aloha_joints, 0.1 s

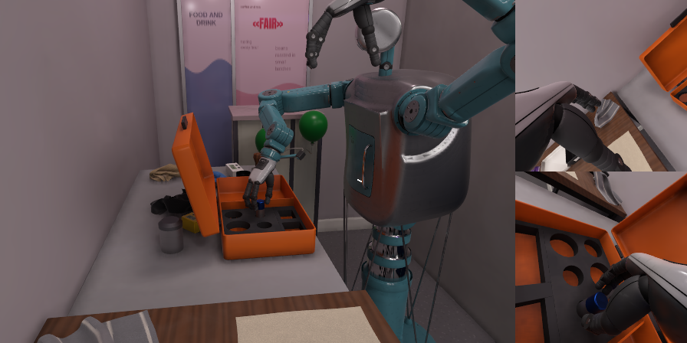R joints 91 21 -101 110 -135 59 -116, 458 31 879, 0 0 -100, 77 64 0, 44, tips 15 17 124, 21 76 125, 4 77 125. L joints 24 120 26 94 118 -90 16, 372 428 1315, 0 0 -100, -100 0 0, 96, tips 15 12 123, 21 -106 124, 4 -106 125. Torso joints 276. Base. Camera 626 1099 1340, -14 -94 -31, -99 15 0
[0.425, 2.091, 0.452, 1.641, 2.053, -1.566, 0.280, 1.00, 0.015, 0.012, 0.123, 0.021, -0.106, 0.124, 0.004, -0.106, 0.125, 1.595, 0.362, -1.769, 1.916, -2.351, 1.021, -2.032, 0.46, 0.015, 0.017, 0.124, 0.021, 0.076, 0.125, 0.004, 0.077, 0.125, 0.276, 0.000, 0.000, 0.000]

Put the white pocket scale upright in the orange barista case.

[0.426, 2.090, 0.452, 1.641, 2.053, -1.567, 0.280, 1.00, 0.015, 0.012, 0.123, 0.021, -0.106, 0.124, 0.004, -0.106, 0.125, 1.618, 0.365, -1.757, 1.929, -2.323, 1.034, -2.037, 0.49, 0.015, 0.015, 0.124, 0.021, 0.078, 0.125, 0.004, 0.079, 0.125, 0.276, 0.000, 0.000, 0.000]
